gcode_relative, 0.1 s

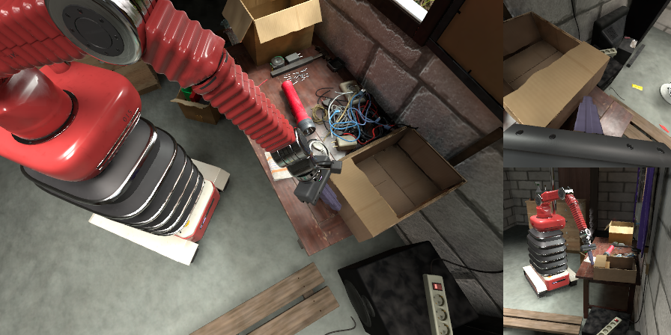R 806 101 82, 60 -10 -79, -17 -99 -1, 0. Camera 696 -145 791, -22 36 -91, 93 36 -9

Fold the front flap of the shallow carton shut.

G91 G1 X-5.2 Y-6.8 Z16.0 A0.0 B0.0 C0.0 S40.0
